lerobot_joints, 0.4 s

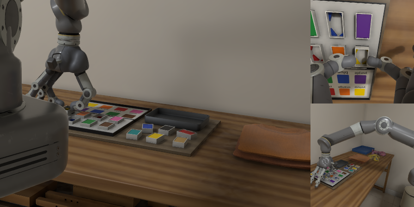R joints -33 66 10 52 -30 74 -87, 644 451 36, -1 2 -100, -30 95 2, 20, tips 0 -24 158, 30 109 168, 0 19 160, -30 109 169. Torso joints 745. Camera -237 -502 374, 78 58 -24, 60 -80 6
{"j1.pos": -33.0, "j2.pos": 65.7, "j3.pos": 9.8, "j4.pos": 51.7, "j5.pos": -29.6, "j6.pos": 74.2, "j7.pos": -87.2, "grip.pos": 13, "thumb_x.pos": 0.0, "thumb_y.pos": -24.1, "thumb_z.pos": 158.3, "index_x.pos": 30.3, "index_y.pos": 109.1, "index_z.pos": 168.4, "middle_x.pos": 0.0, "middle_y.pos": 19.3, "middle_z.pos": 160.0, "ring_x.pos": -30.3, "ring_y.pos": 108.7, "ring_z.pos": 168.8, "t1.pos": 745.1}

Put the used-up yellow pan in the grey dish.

{"j1.pos": -30.4, "j2.pos": 63.7, "j3.pos": 9.9, "j4.pos": 52.2, "j5.pos": -29.9, "j6.pos": 75.9, "j7.pos": -90.4, "grip.pos": 3, "thumb_x.pos": 0.0, "thumb_y.pos": -21.7, "thumb_z.pos": 156.8, "index_x.pos": 30.3, "index_y.pos": 102.7, "index_z.pos": 172.6, "middle_x.pos": 0.0, "middle_y.pos": 15.1, "middle_z.pos": 157.8, "ring_x.pos": -30.3, "ring_y.pos": 103.5, "ring_z.pos": 172.2, "t1.pos": 745.1}
